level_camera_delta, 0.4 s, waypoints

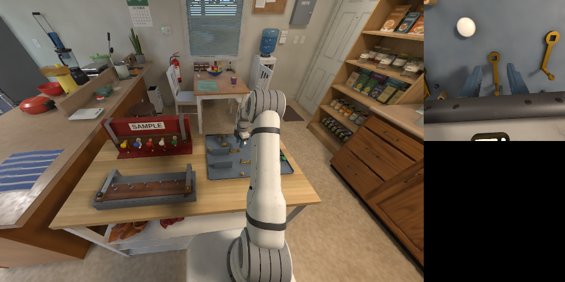R 185 655 682, 0 100 0, 30 0 -95, 40. Base. Camera 731, 0 68 73, 100 0 0

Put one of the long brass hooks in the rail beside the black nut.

R500557500 B500500500
